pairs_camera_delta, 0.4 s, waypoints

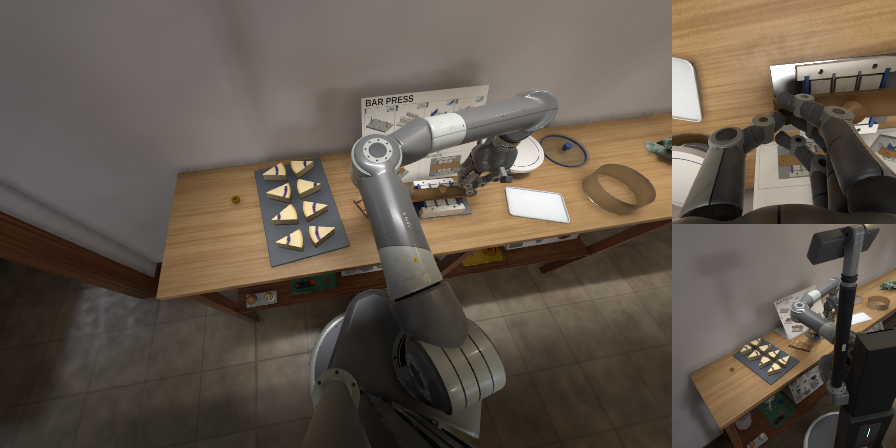R 451 -133 823, 0 47 88, -100 -3 1, 7, tips 0 -11 174, 30 -2 174, 0 19 178, -30 -2 174. Base. Camera 755, 0 -47 -88

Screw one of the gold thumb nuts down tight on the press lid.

position x=-2 y=+0 z=+5 rotation rx=+0.0 ry=+0.4 rz=+0.8 grip=+26 thumb thumb_x=+0 thumb_y=-20 thumb_z=+2 index index_x=+0 index_y=+26 index_z=+4 middle middle_x=+0 middle_y=+10 middle_z=+0 ring ring_x=+0 ring_y=+26 ring_z=+4 | base forward=+0 left=+0 turn_left=+0.0
